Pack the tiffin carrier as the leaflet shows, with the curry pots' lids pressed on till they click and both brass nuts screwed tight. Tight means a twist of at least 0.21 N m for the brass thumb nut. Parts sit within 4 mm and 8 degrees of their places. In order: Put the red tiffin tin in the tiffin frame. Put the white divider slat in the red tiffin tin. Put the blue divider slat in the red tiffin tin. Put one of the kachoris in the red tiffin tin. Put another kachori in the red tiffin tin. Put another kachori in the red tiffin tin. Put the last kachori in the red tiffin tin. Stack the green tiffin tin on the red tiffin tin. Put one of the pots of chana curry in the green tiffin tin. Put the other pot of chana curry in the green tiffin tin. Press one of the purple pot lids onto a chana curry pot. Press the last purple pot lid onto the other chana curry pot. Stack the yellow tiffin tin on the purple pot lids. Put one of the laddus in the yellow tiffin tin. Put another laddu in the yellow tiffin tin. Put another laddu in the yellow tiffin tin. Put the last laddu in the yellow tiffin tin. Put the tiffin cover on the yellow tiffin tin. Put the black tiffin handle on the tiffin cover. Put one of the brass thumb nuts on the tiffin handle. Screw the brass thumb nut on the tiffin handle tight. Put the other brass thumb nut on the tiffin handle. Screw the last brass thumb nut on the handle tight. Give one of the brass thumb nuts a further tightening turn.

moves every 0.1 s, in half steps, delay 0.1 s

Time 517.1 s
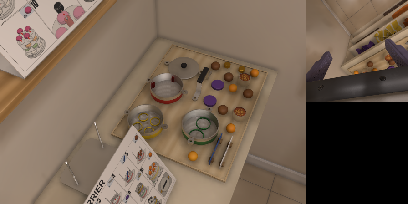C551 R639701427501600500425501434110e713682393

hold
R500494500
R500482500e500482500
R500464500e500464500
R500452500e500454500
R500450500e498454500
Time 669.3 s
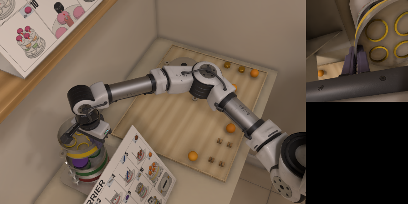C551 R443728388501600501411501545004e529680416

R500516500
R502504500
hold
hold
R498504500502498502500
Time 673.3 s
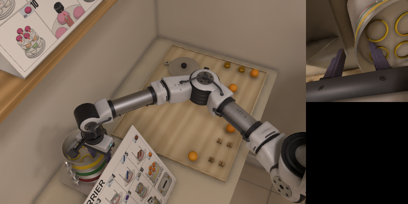C551 R443744388500600501410499543050e529689418

R500472500
R502448504
R507422509500502500500
R522412528500504500500
R544424553500508500500
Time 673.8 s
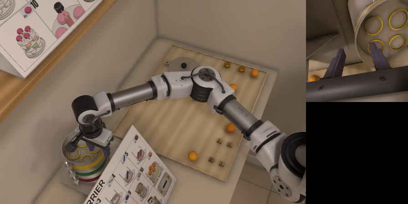C551 R444731390500600501410499544050e532681418

R565454575500510500500
R580488582500512500500
R595512569500516498500
R609522546500518498500
R619524523498516500500
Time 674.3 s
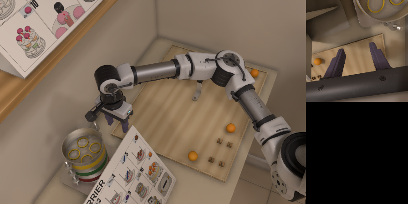C551 R465725408500600502416499554050e556679430

R622524503498516500500
R623524489500518498500e613518522
R622524479500518498500
R620524475498516498500
R620528473498516498500
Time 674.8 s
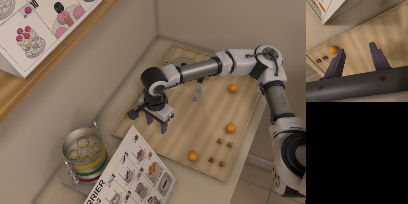C551 R498731407499600502426498567050e587683435

R612544474498516498500
R596568479498514498500
R567584485498510498500
R537586491
R514572495
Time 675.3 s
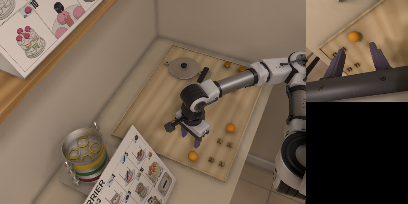C551 R523747402500600500434500575050e609693432

R504550498500500500500
R500528498
R500510500
R500502500
hold
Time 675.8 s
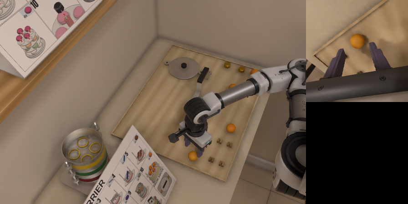C551 R524757401500600500434500575050e609696432

hold
R498520500
R498542500
R498550500
R500548500
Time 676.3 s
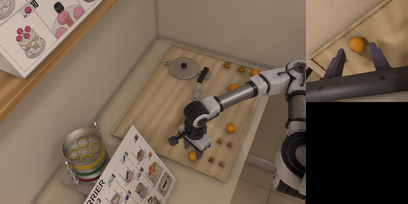C551 R523764401500600500434500575050e608699432

R500536500e500524498
R500524500
R500512502
hold
hold
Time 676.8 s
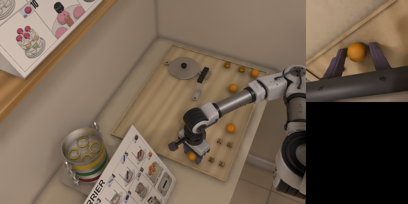C551 R523770401500600500434500575050e608703432

hold
R500500498500500500481
hold
R500500500
hold
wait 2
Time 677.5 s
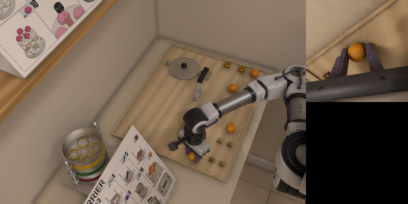C551 R523770401500600500434500575035e608703432

R500500500502500500495
hold
R500500500500500500500
hold
hold
hold
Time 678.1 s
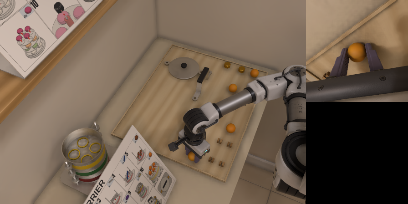C551 R523770401500600501434499575035e608703432

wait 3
R500482502
R496462504
R475442512500504500500
R448432524500508500500
R419438538500510500500
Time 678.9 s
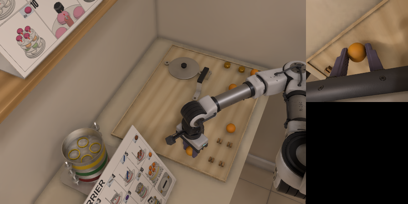C551 R518759404500600501436499577035e604697434

R398450549500512500500
R388454550500514500500e399482508
R386454546500514500500e396482502
R383452533502516502500e396480496
R380450519502516502500
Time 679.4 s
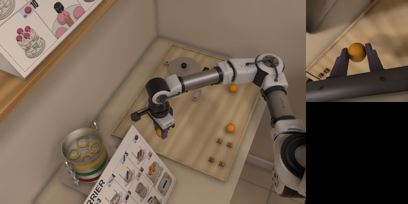C551 R488745416501600500447500585035e577691436

R380452499502516502500
R381452483502516500500
R384454465502514500500
R389454452502514502500
R392456444502516502500
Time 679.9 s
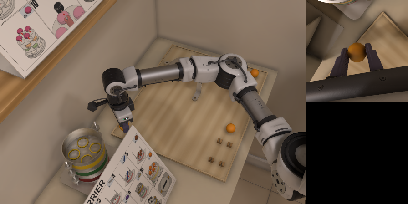C551 R457732410501600501460500592035e545683426

R396460444500514502500
R413484451500512502500
R436508465502508502500
R467524483502504500500
R488528495
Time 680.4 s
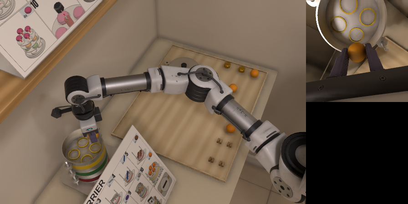C551 R437729399500600501468499595035e526682413

R500520502
R502508500
hold
hold
R498514500
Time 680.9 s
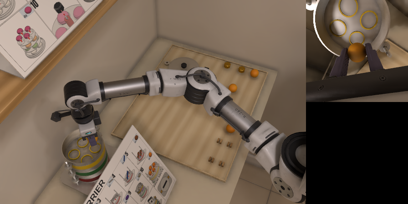C551 R437732399500600501469499595035e526683414

R498528500
R498534500
R500532500
R500532500
R500532500
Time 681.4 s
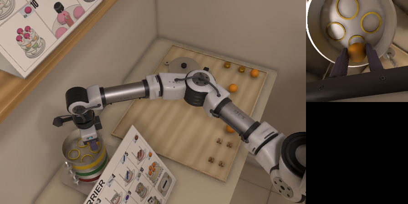C551 R436740399500600501468499595035e526687414

R500526500
R500518500
R500508500
hold
R500500500
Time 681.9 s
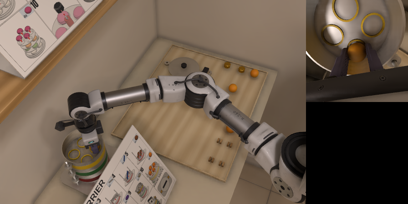C551 R436744399500600501468499595035e526689415

hold
R500500500500500500515
hold
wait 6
R500498500
R500490500
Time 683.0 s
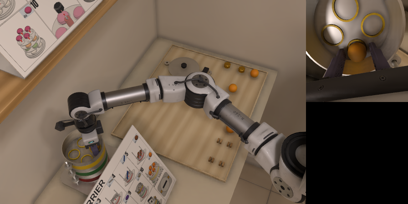C551 R436744399500600501468499595050e526689415

R500476500
R502450502500502500500
R514432507500504500500
R552446530500518500500
R590476553500532500500
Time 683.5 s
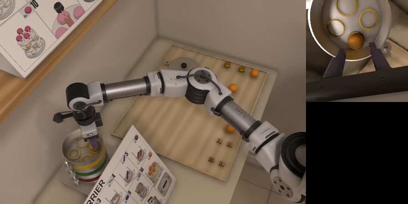C551 R441732402500600501474499597050e530683417

R611498565498538500500
R618508563498540500500e614506561
R620512553500542500500e622512553
R625514543500542498500e621504541
R630514538498542498500e626502532
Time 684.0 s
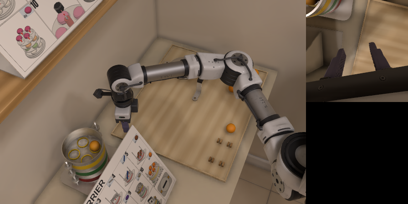C551 R472733417500600501511499599050e562683432

R630514534498542498500
R630514528500542500500
R631514524500542500500
R633514522498542498500
R633514520498542498500
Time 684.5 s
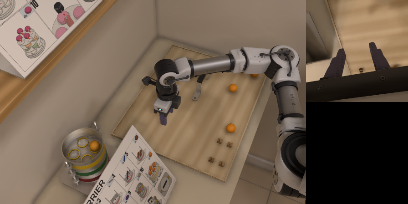C551 R508737424500600501548499588050e598684434

R633514518498542498500
R633512518498542500500
R633512518500542500500e633514442
R633516516500542498500e621516433
R629522516498542498500
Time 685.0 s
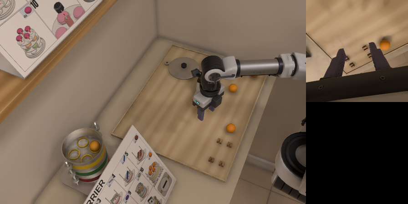C551 R543740429500600501578499563050e634686420

R621532515498538500500
R587554511500528500500
R550572508500516498500
R518564503
R504544500
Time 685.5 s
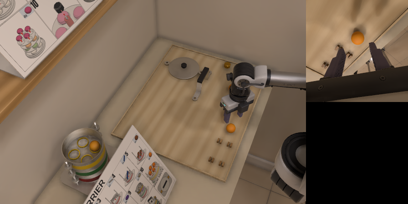C551 R563754431500600500590500544050e650694406

R500522500
hold
hold
hold
R500518500
R498540500
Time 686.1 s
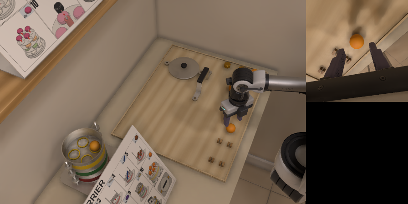C551 R563758431500600500590499544050e650695406

R498550500
R500548500
R500536500
R500522500e502518498
R500510500
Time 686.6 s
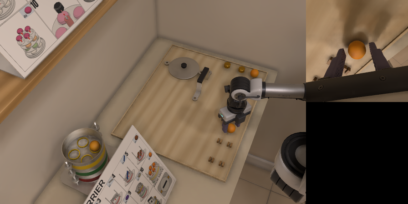C551 R563769431500600500590500544050e650701407

hold
hold
R500500500500500500482
hold
hold
hold
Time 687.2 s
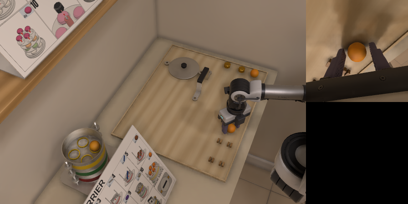C551 R563770431500600500590499544036e650702407

hold
hold
R500500500500500500495
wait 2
R500482500
R496464498
R474446494
R447436490500502500500
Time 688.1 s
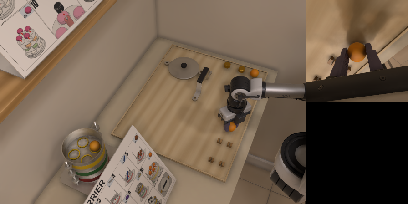C551 R562765431500600500590500544035e648698408

R415444486
R393458480500504500500
R383464477
R381464477500504500500
R381464477e382486555
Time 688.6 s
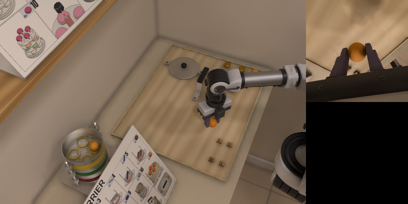C551 R536751426501600501591499542035e623691426

R381464477500502502500
R381464477500502502500
R381464477500504502500
R381464477500504502500
R381464477
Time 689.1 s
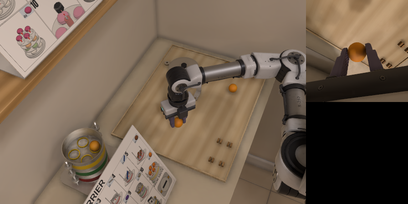C551 R504742420500600500592499539035e590686435

R381464479500502500500
R383466479500504500500
R383464477
R383464477502504502500
R381464479
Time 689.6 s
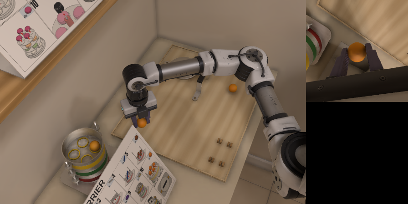C551 R472732414501600500593499536035e557680430

R381466479500502502500
R381466479500502502500
R381466479502504502500
R385474479
R391488482502502502500
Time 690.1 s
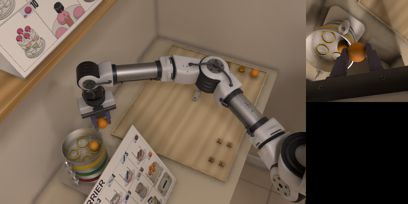C551 R439722408501600500594499534035e526677412

R419520488502502502500
R454550495502502500500
R482554503
R496540504
R502522504
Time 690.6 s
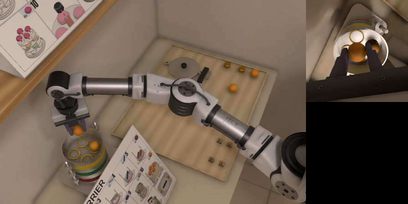C551 R424730405501600501595499532035e514682402

hold
hold
hold
R500514498
R498526498
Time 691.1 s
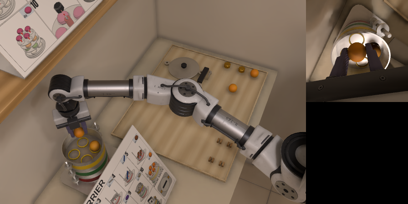C551 R424733405500600501595500532035e515683403

R498532500
R500532500
R500532500
R500532500
R500526498
